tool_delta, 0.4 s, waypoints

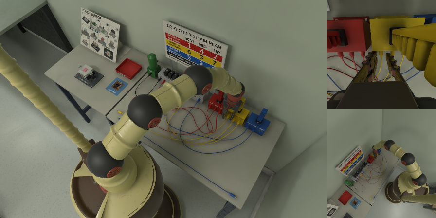R 292 1226 678, 0 100 0, 81 0 -58, 27. Base. Camera 2135, -7 85 52, 100 9 0

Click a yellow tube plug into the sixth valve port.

R452442471500501481500 B500500500
